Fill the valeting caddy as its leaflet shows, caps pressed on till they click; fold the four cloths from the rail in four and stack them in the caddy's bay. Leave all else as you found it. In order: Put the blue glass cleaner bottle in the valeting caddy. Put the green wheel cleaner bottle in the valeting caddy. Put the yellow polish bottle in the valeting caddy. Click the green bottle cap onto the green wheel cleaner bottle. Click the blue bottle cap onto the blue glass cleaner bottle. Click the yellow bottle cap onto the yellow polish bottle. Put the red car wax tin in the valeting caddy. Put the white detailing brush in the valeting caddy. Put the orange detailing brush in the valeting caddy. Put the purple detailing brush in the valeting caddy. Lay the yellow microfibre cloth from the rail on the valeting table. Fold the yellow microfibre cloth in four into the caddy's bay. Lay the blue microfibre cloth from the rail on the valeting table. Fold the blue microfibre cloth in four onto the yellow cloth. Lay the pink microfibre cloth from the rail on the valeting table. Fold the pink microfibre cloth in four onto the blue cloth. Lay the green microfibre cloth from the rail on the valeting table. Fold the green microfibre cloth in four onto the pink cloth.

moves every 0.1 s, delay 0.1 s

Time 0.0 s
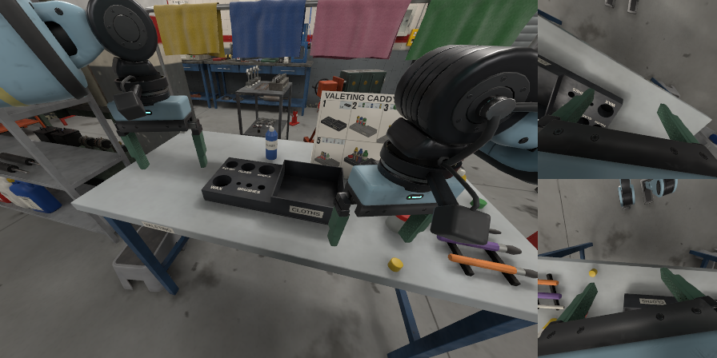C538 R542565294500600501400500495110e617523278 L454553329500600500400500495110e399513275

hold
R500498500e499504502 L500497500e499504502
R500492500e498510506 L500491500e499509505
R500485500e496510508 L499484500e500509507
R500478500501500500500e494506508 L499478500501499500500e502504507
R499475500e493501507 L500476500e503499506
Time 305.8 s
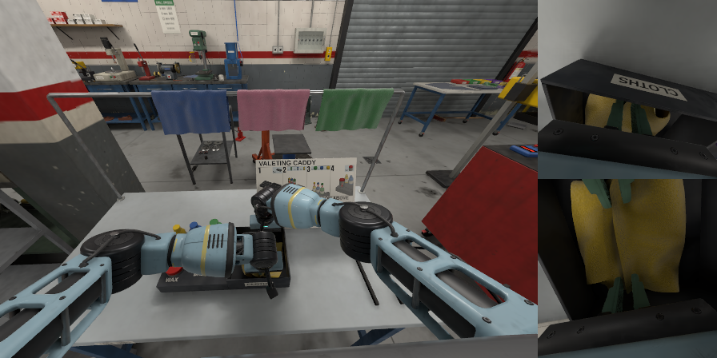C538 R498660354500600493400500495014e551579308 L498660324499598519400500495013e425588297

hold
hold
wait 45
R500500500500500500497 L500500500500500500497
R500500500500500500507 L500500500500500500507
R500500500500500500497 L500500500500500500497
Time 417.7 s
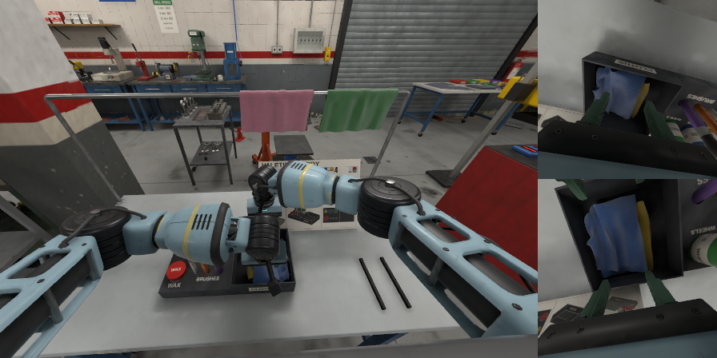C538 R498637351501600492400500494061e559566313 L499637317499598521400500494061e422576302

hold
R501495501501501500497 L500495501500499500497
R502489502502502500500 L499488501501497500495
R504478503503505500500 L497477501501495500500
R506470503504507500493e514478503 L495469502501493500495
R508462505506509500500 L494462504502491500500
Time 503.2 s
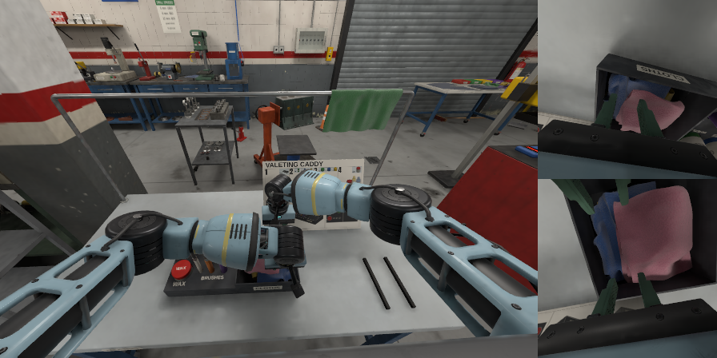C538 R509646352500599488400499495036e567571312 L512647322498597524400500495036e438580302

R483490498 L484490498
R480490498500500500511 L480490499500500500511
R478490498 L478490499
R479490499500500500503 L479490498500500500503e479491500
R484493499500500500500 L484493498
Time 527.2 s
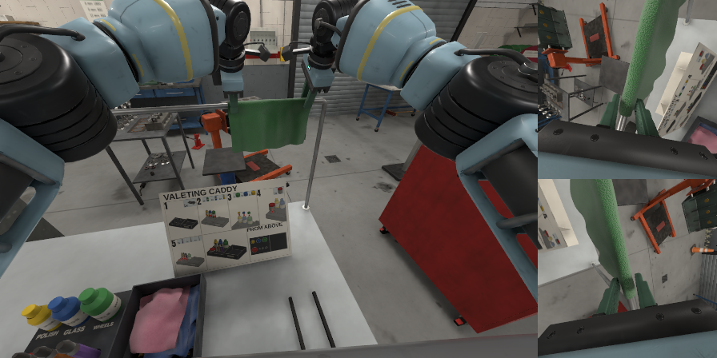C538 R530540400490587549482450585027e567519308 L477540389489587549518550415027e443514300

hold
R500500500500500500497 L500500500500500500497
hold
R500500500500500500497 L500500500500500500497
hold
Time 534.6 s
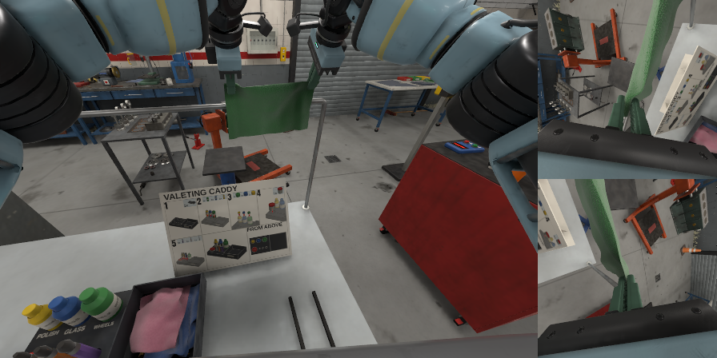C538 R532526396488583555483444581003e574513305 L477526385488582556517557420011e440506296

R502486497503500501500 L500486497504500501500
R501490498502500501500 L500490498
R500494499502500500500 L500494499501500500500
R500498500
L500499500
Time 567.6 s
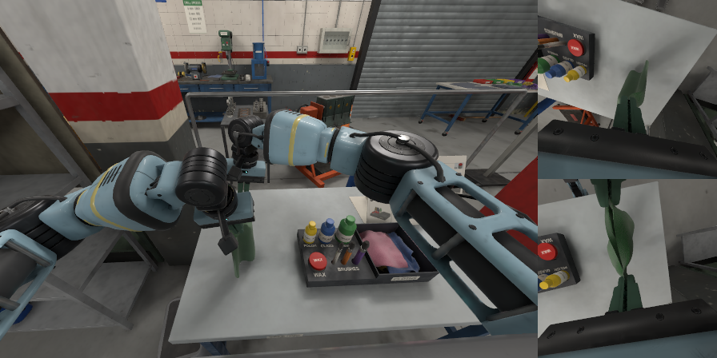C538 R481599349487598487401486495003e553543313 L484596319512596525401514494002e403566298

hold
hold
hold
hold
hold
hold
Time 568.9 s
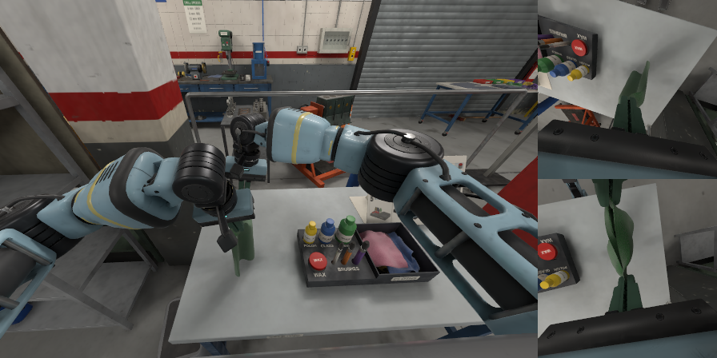C538 R482596349485598487401484495003e555542314 L485593319514596525401516494002e403565298

R507477500500499506500 L507475500501500493500
R507475501500500507500 L507473499501500493500
R507475501499500507500 L507473499500500493500
R507475501499500507500 L507473500500500493500
R508475501500500507500 L507473500500500493500
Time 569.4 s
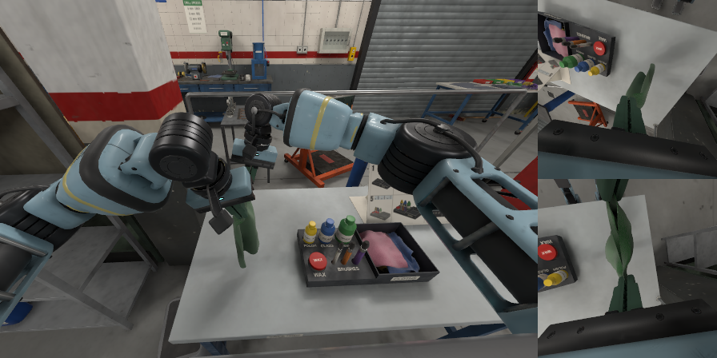C538 R485584349473595486404472495003e564539314 L488580319526593526404528495002e403561299

R508475501500500508500 L508474500501500492500
R508475501499500509500 L509474500501500491500
R508475501499500509500 L508473500501500491500
R508475501499500510500 L508473500500500490500
R508475501500500510500 L509473500500501490500
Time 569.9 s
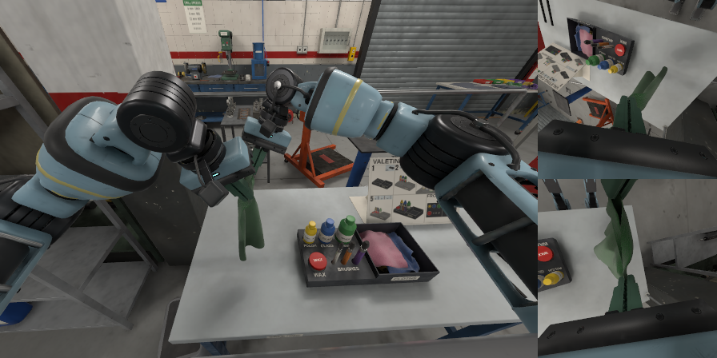C538 R490570350459590485409458495003e573536313 L493565319539588527409542495002e404558300

R509476501500500509500 L509474500501501491500
R508477501499500508500 L508476500501500491500
R507481501499500508500 L507479500501500492500
R504487502500500506500 L504485500500500495500
R503492502500500503500 L502491500500500497500
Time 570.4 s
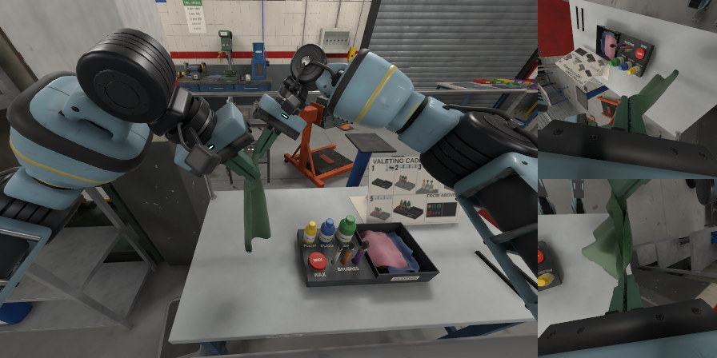C538 R494557350445582484417444495003e581536312 L497552319553580527418556496002e405555301

R501496501 L501496500500500498500
hold
hold
hold
hold
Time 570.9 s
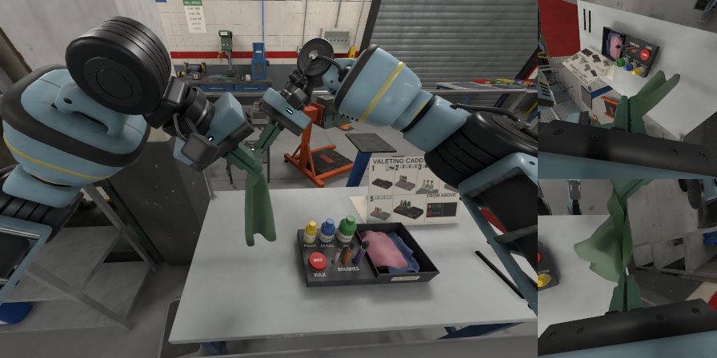C538 R495555350443580484419442495003e582536311 L498550319556578527419559496002e406555301

hold
hold
hold
hold
hold
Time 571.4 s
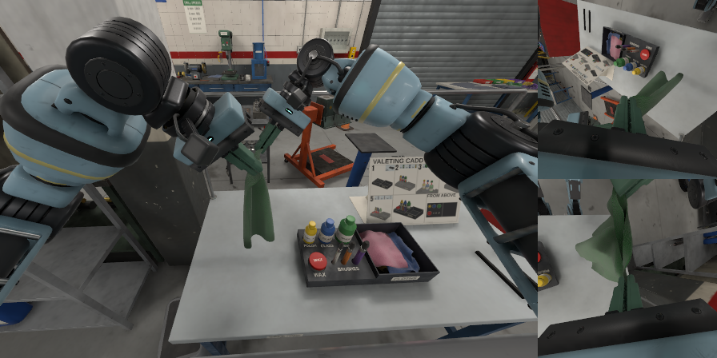C538 R495555350443581484419442495003e582536311 L498550319556578527419559496002e406555301

hold
hold
hold
hold
hold
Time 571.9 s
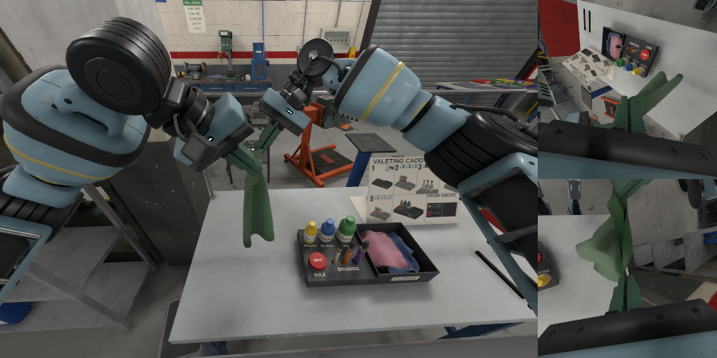C538 R495555350443581484419442495003e582536311 L498550319556578527419559496002e406555301

hold
hold
hold
hold
hold
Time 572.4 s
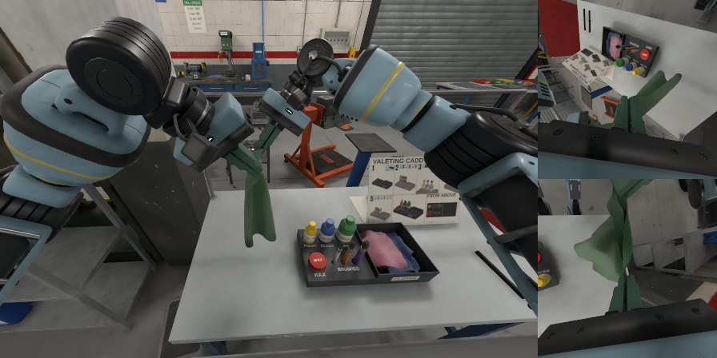C538 R495555350443581484419442495003e582536311 L498550319556578527419559496002e406555301

hold
hold
hold
hold
hold
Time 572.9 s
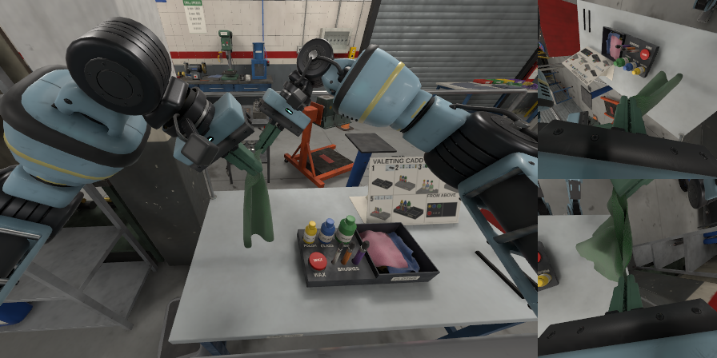C538 R495555350443581484419442495003e582536311 L498550319556578527419559496002e406555301

hold
hold
hold
hold
L500499499
R500500501 L500499498
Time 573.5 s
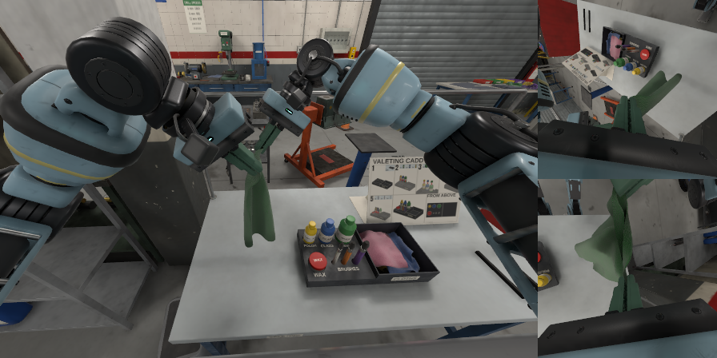C538 R495555350443581484419442495003e582536311 L498550319556578527419559496002e406555301

L500499497
R500500502 L500499497
L500498497
R500501502
hold
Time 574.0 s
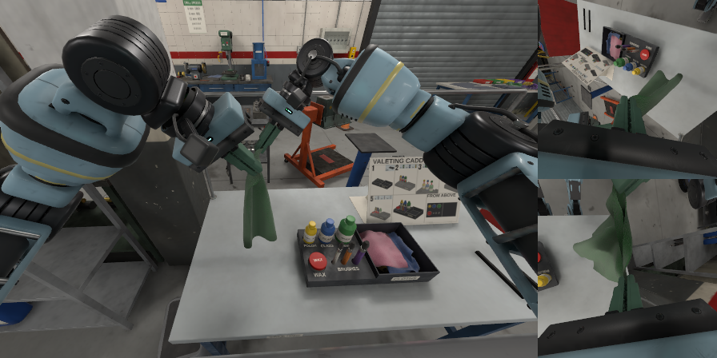C538 R495555350443580484419442495003e582536312 L498550319555578528419559495002e406555301

hold
hold
hold
hold
hold
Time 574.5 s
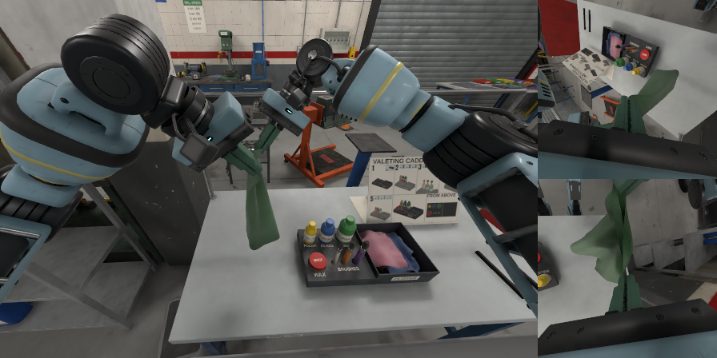C538 R495555350443580484419442495003e581536312 L498549319555578528419559495002e406555301

hold
hold
hold
hold
hold
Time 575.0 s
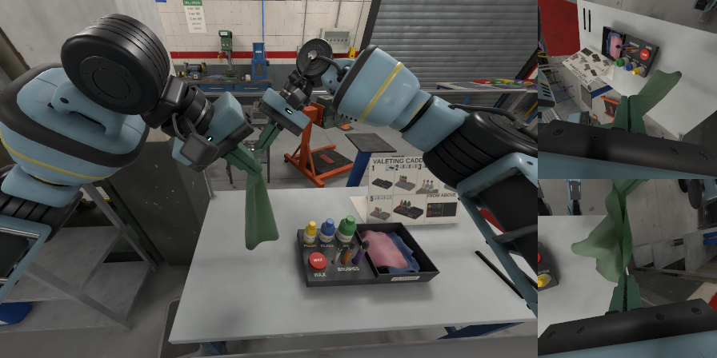C538 R495555350443580484419442495003e581536312 L498549319555578528419559495002e406555301

hold
hold
hold
hold
hold
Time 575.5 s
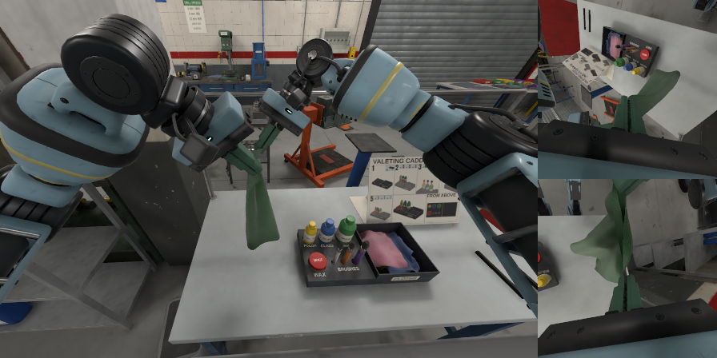C538 R495555350443580484419442495003e581536312 L498549319555578528419559495002e406555301

hold
hold
R501500502
R501499502 L500498498
R501498502 L500496499
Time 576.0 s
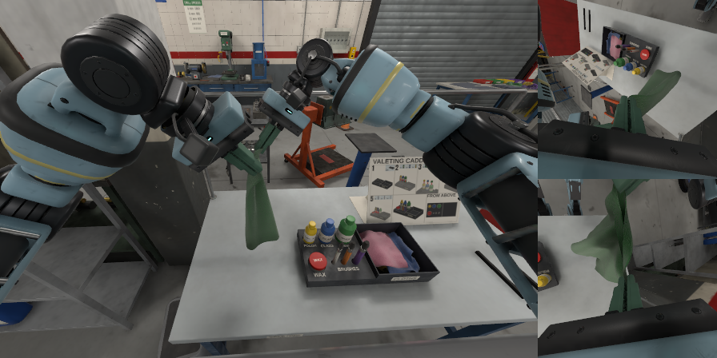C538 R495555350443580484419442495003e581536312 L498549318555578528419559495002e406555301

R500497502 L500495499
R500497501
L501497499
hold
hold
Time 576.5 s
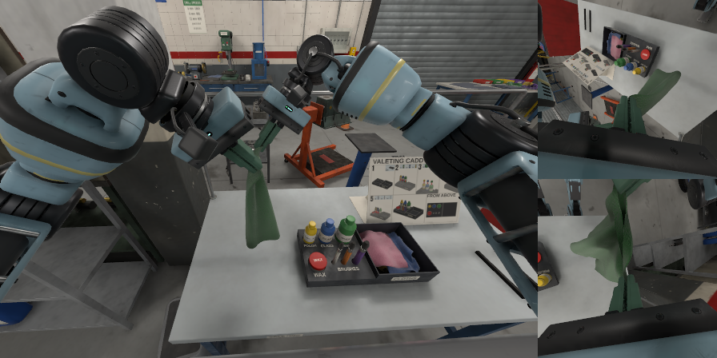C538 R495554350443581484419442495003e581535312 L498548319555579528419559495002e406554301

hold
hold
hold
B500498500
B500494500
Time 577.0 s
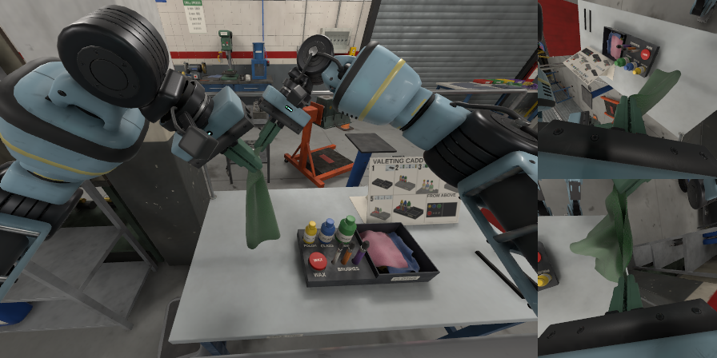C538 R495554350443581484419442495003e581535311 L498548319555579528419559495002e406553301

B500491500
B500488500
B500485500
B500482500
B500480500
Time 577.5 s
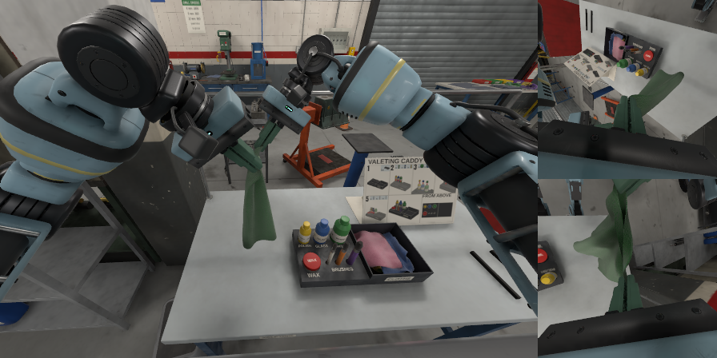C538 R495554350443581484419442495003e581535311 L498548319556578528419559495002e405553301

B501477500
B501474500
B500472500
B500470500
B500469501
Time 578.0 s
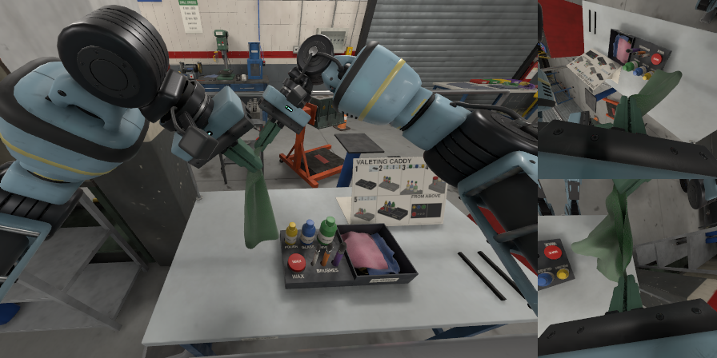C538 R495554350443581484419442495003e580535311 L498548319556579527419559495002e405553301

B501467501
B501465500
R501500502 B501463500
B500462500
B500461500
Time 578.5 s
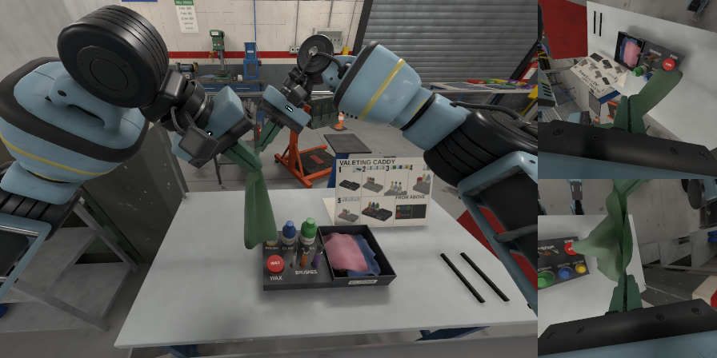C538 R495554350443581484419442495003e579535311 L498548319556578527419559495002e404553301

B500461500
B501460500
L500500499 B501460501
B501460501
B500460500
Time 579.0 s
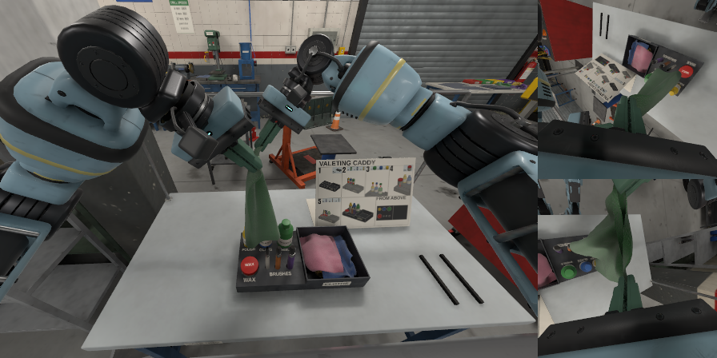C538 R495553350443581484419442495003e579535311 L498548319555579527419559495002e404554301

B500461500
B500462500
B501462500
B501463500
B500465500
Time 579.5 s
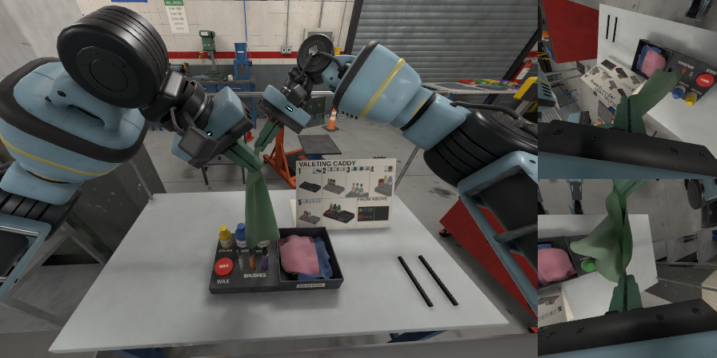C538 R495553350443581484419442495003e579535311 L498548319556578528419559495002e404554301

B500467500
B500468500
B501470501
B501472501
B500475500
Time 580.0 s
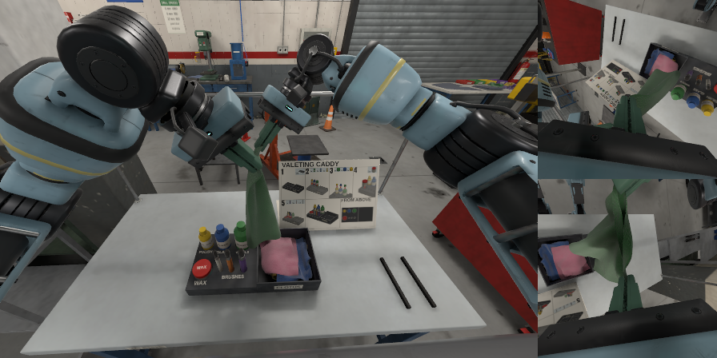C538 R495553350443581484419442495003e580535311 L498548319555579528419559495002e404554301

B500478500
B500480500
B500483500
B500486500
B500489500
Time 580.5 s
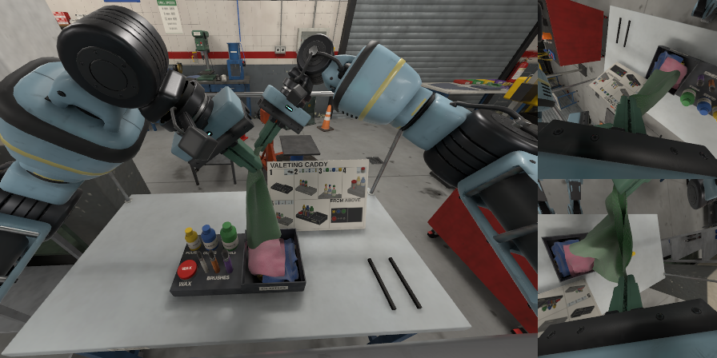C538 R495553350443580484419442495003e580535311 L498548319555579528419559495002e405554301

B500491500
B500494500
hold
hold
hold
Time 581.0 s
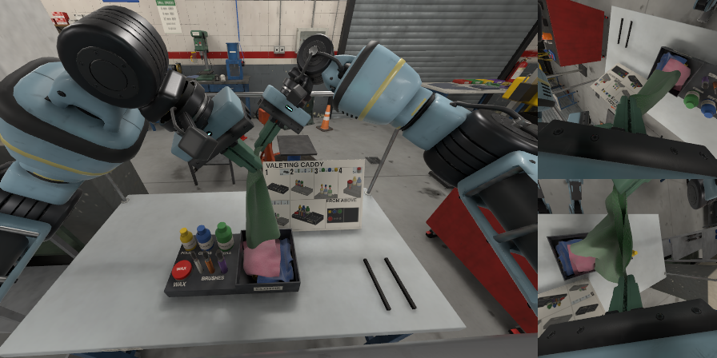C538 R495553350443580484419442495003e581535311 L498548319555579528419559495002e406554301

hold
hold
hold
R500500500500500500500 L500500500500500500500
hold
